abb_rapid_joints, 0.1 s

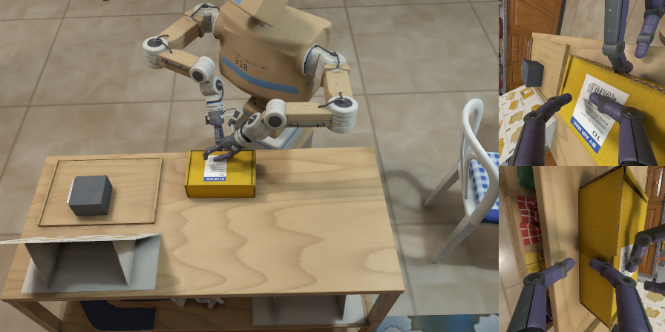R joints 100 5 -90 108 -64 -32 153, 433 66 880, 51 49 -71, 63 35 69, 22, tips 0 -19 146, 0 19 147. L joints 110 38 -96 102 -46 5 123, 515 92 943, 39 -60 -70, -64 37 -67, 26, tips 0 20 145, 0 -23 146. Torso joints 370. Base. Camera 1182 756 2163, -47 -35 -81, -56 83 -4
T_ROB_R: MoveAbsJ [99.9,5.4,-89.8,108.2,-63.7,-32.2,153.3], vmax, fine, tool0;
T_ROB_R: g_MoveTo 21.6;
T_ROB_R: Set_thumb [0.0,-19.4,146.4];
T_ROB_R: Set_index [0.0,18.8,146.9];
T_ROB_L: MoveAbsJ [109.9,37.7,-96.1,101.7,-45.7,4.5,123.1], vmax, fine, tool0;
T_ROB_L: g_MoveTo 26.3;
T_ROB_L: Set_thumb [0.0,19.7,144.8];
T_ROB_L: Set_index [0.0,-23.3,146.5];
Set_torso [370.2];
Set_base [0.0,0.0,0.0];

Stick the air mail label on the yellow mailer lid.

T_ROB_R: g_MoveTo 21.5;
T_ROB_R: Set_thumb [0.0,-19.9,146.5];
T_ROB_R: Set_index [0.0,18.7,147.0];
T_ROB_L: MoveAbsJ [109.7,37.5,-95.7,104.2,-46.1,2.9,125.1], vmax, fine, tool0;
T_ROB_L: g_MoveTo 38.3;
T_ROB_L: Set_thumb [0.0,32.2,147.8];
T_ROB_L: Set_index [0.0,-23.5,146.6];
